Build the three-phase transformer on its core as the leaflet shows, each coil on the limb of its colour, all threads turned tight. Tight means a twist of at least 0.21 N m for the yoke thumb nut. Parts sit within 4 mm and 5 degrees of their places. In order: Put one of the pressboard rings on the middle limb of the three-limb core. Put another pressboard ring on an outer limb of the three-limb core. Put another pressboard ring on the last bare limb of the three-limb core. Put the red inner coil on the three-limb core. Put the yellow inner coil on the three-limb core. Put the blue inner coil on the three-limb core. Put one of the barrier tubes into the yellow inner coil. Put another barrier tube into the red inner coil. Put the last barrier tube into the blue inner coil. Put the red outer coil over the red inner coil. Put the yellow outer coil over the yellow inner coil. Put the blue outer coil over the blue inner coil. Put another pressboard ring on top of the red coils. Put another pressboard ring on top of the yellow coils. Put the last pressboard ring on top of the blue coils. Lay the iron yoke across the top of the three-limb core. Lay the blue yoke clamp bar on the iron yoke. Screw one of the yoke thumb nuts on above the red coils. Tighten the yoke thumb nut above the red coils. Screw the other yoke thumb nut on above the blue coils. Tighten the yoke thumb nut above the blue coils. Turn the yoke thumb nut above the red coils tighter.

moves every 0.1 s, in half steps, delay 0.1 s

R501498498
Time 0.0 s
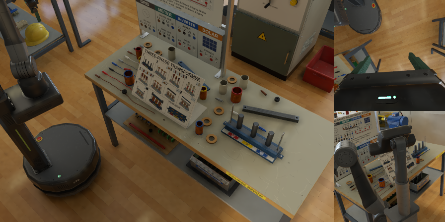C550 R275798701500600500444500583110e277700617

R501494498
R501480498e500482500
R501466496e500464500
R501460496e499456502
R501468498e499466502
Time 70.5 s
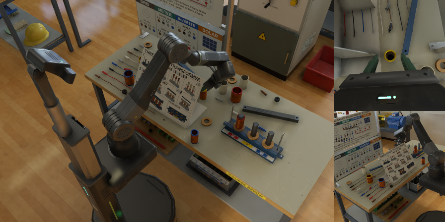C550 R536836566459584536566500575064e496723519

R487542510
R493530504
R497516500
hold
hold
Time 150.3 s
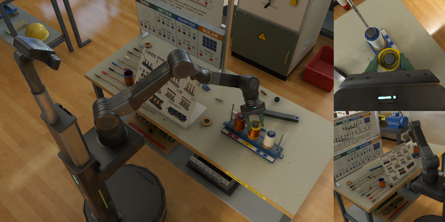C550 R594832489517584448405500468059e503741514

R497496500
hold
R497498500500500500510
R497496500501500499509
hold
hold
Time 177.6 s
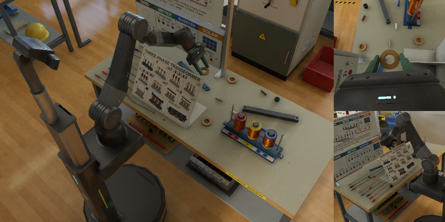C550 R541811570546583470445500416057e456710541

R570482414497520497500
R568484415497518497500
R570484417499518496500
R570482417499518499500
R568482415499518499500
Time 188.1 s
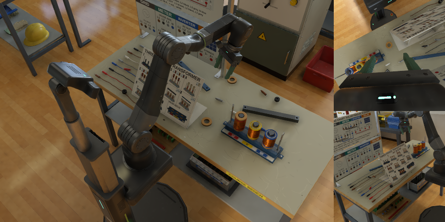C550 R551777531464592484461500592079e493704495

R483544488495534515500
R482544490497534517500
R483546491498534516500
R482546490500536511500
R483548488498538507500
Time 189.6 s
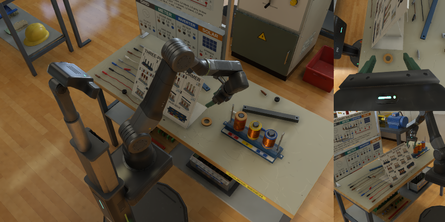C550 R540818523456583533560500580079e501704485

R487554490500538500500
R490562490500536500500
R492570489500536500500
R492574489500532500500
R492562491499522499500
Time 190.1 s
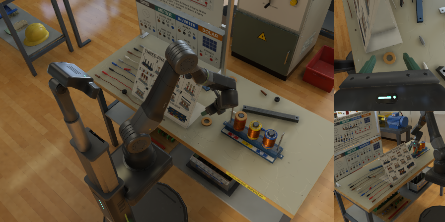C550 R538835520469583546584500555079e507708485

R496544496499512499500
R496522498
hold
hold
hold
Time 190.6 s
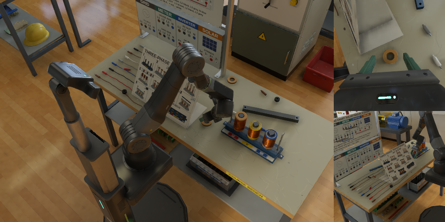C550 R537844520473584548588500548079e510711486

hold
hold
R499498501
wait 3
R494516506501500499500
R491534511
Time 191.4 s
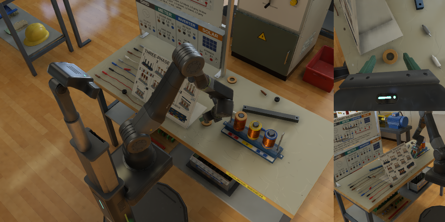C550 R538844520474584548588500548079e511712487

R493544513
R493542510
R493536507
R494528503
R497514500
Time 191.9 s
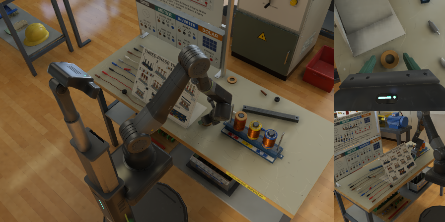C550 R536855523474584548587500548079e517718491

hold
hold
R497500500500500500466
hold
hold
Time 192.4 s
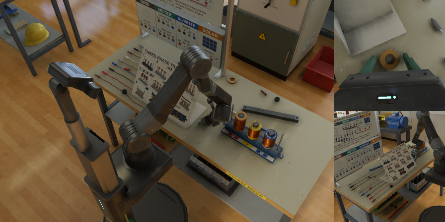C550 R536856523474584548588500548078e518719491

hold
hold
hold
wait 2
R499474499
R499446499
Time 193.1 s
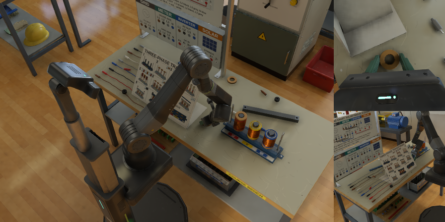C550 R536854523474584548588500548057e517718491

R499420499
R503404497
R514396492500502500500
R527398485
R537402478501504501500
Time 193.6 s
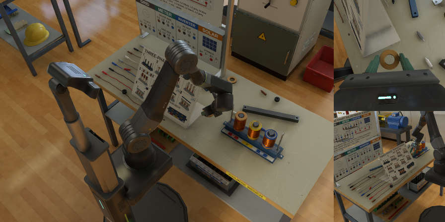C550 R539829521474584548588499547057e501704482

R547408474500504500500
R553412469500504500500
R557416467500506500500
R562420466500506500500
R566424465500506500500
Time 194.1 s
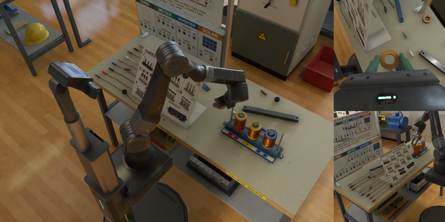C550 R554806513477584550590500543057e495699474

R567426463500506500500
R567428463500506500500
R569430462500506500500
R570430463500506500500
R573432461500506500500
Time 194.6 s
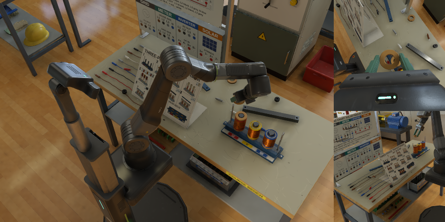C550 R574786502479584551593500538057e499701469

R574442459500508500500
R576474458501508499500
R572510462501506499500
R546554476500504500500
R519588490
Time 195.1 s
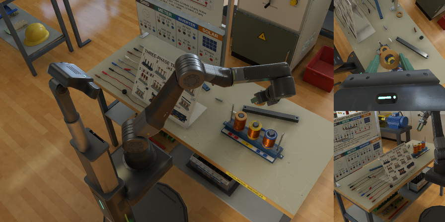C550 R593784492482583552595500533057e513709466

R501604499
R497606500
R496602498
R496594498
R497572500
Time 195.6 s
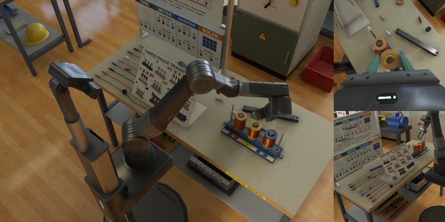C550 R593812492482583552595500532057e522717467

R497546500
R494520500
hold
R497498500
hold
R499500501
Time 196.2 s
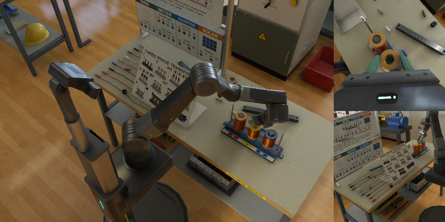C550 R593819492482584552595500532057e524719467

R499506501
R499514501
R500518500
R500518500
R497516500
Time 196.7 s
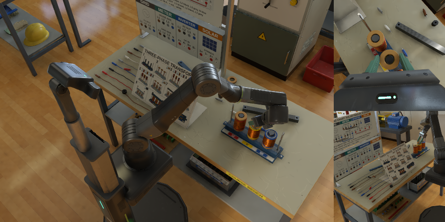C550 R594822492482584552595500532057e526721467

R497514500
hold
R497500500
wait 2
R497500500500500500510
hold
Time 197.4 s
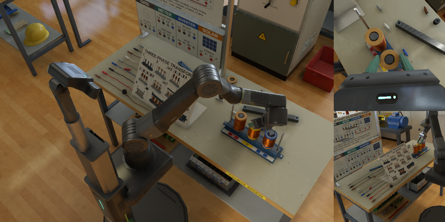C550 R593825492482584552595500532057e527721467

hold
hold
hold
hold
R497484500
R497464500
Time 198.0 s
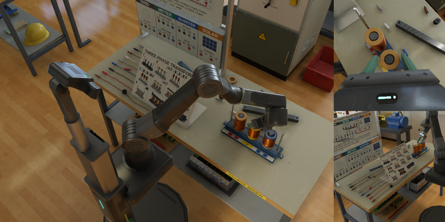C550 R593825492482584552595500532067e527721467

R494454523501500499513
R489462561
R485478589
R485494600
R485502603
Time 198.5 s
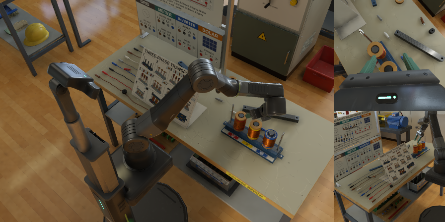C550 R592817506482583552595500532080e522718475

R485508603
R484510602500502500500
R484512602
R484512602
R484512602
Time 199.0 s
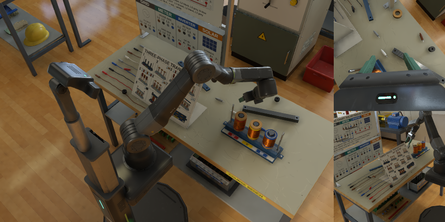C550 R588820534482584552595500532080e521721489

R484512602
R484514602
R485512600
R485512600
R485516600
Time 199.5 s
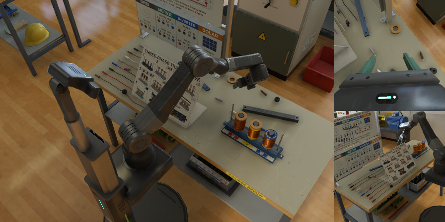C550 R585824562482584552595500532080e520727503

R485520600
R485526597
R485534594
R487546585
R489556572
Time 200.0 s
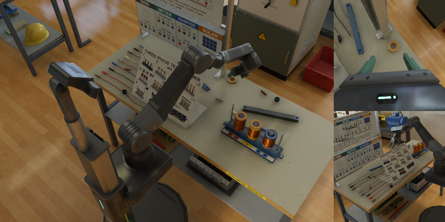C550 R582832588482584552595500532080e520740518

R492558549
R495548524
R497528506
hold
R499500499
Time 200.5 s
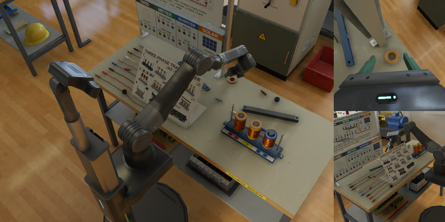C550 R581844597482584552595500532080e521748523

hold
hold
R501514507
R503532514
R502542517
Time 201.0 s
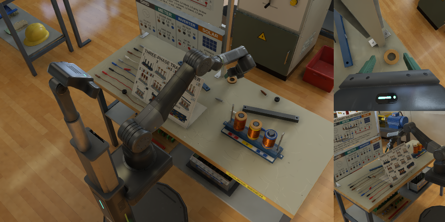C550 R581847599483584552595500532080e522751525

R501542513
R498536507
R499528501
R500514500
hold
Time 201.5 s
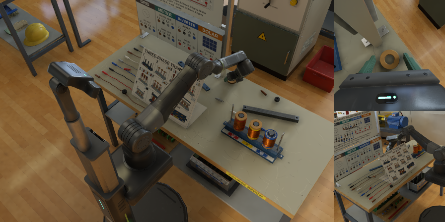C550 R582856601482584552595500532080e524758527

hold
R496498498499500499465
hold
hold
hold
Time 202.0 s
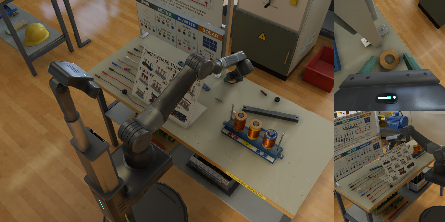C550 R581856601483584552595500532080e524758527

hold
hold
hold
hold
R499472499
R500446494501498501500
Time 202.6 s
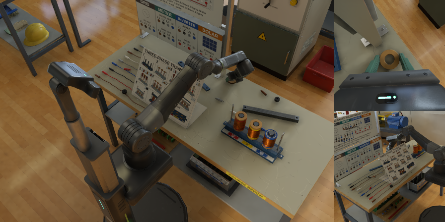C550 R581855601483584552595500532057e523756527

R502428476500486500500
R504428460500474500500
R507440449500466500500
R505458445500462500500
R505472445500462500500
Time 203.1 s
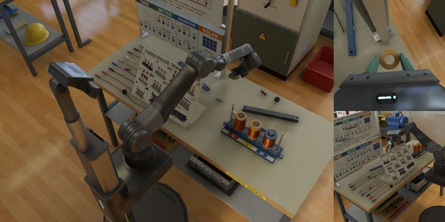C550 R583838591472584547585499553057e525750521

R505478445499462501500
R505484442499462501500
R505486442500462500500
R505486442500462500500
R507486444500462500500
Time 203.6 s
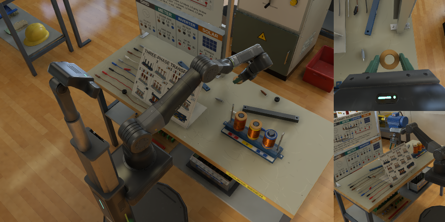C550 R585834576457584534561499579057e530754517

R507486444500462500500
R508486442499462499500
R508486442497462497500
R507486444497464494500
R508486445497464491500
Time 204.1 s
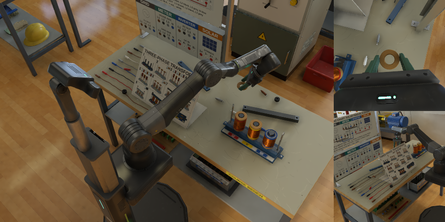C550 R588831560450585516530499595057e534757514

R510486444496464490500
R510488444497464491500
R510488444499462493500
R511486442500462494500
R510486444499462496500
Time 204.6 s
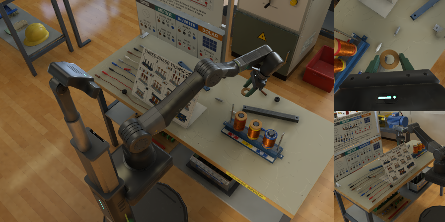C550 R591827545454589499495499600057e534754512

R510486444500462497500
R510484444500462497500
R511484442499464499500
R510486444499464499500
R510486444499462501500
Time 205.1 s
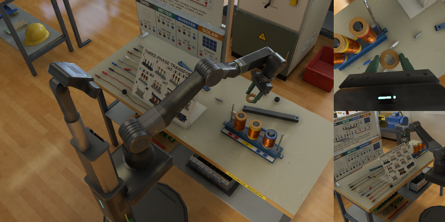C550 R595824530459590483461499592057e534750509

R510484444499462501500
R513486444499462501500
R513484444497462503500
R511484445496464504500
R511484445493464504500
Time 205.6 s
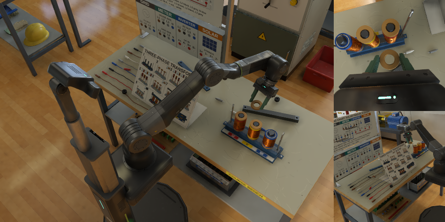C550 R599820515465588468432499573057e533746505

R510486444493464504500
R511484445493462504500
R511484445493462504500
R511484445493464504500
R514484445496464501500
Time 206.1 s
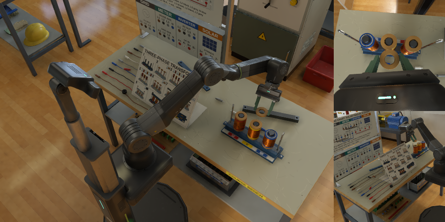C550 R602817499475584452411499545057e532741501

R514484445499462499500
R512486447499462499500
R514486448499462499500
R515490447499462499500
R515494447500462500500
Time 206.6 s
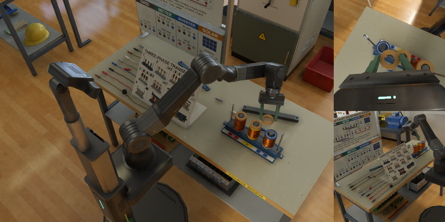C550 R607814485494584446401500511057e528731495

R514504451500464500500
R512512455500468497500
R508522468500476497500
R503528483500486500500
R500520494
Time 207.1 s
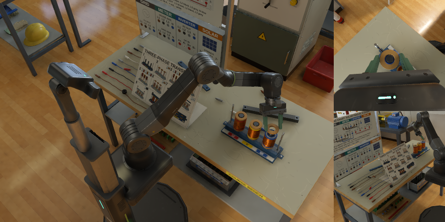C550 R610818475507584446401500486057e526726490

R499506499
hold
hold
hold
hold
R497508500
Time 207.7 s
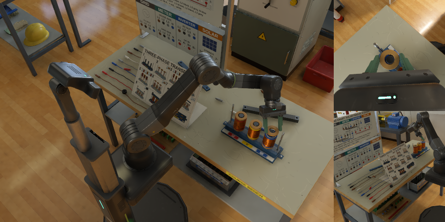C550 R610819474508584446401500486057e526727490

R494520500
R494524500500500497500
R497518500
R497508500
R497502500
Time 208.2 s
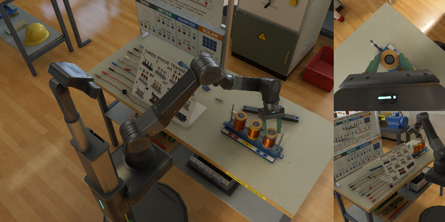C550 R610825474508584446401501486057e528728490

hold
hold
R497498500500500500510
hold
hold
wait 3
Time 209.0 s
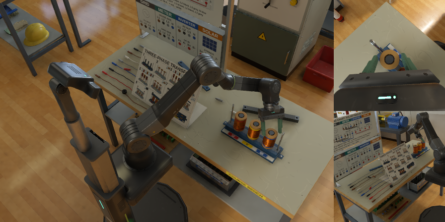C550 R610825474508584446401501486067e528728490

R497494500
R497474500
R500454506499496501488
R505458526497484500500
R512476547494472500500
R514492558493466498500
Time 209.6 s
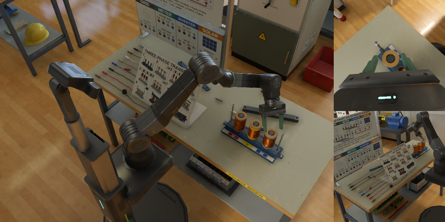C550 R611817478512583446403500478067e525726492

R516504560493464498500
R516512560494464497500
R516516560494464494500
R516516563494462494500
R516516563496464496500
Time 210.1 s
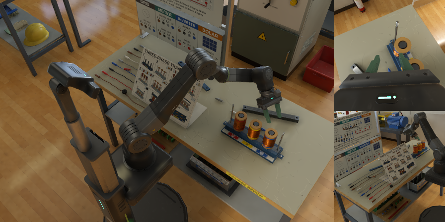C550 R616820495532579448415500447055e523728499

R516516563496464496500
R517518561494464494500
R516520563496464493500
R516520563496464493500
R514522564497462494500
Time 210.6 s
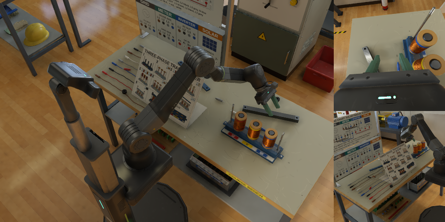C550 R621825512552575459438500422055e522731505

R514528564497464494500
R514536561499466493500
R513544557499468493500
R508542540499478496500
R502536520500488497500
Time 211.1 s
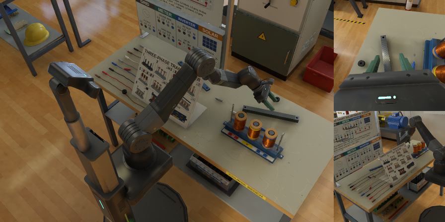C550 R626835528566571475465500406055e525737510

R500520506
hold
hold
hold
R499518499
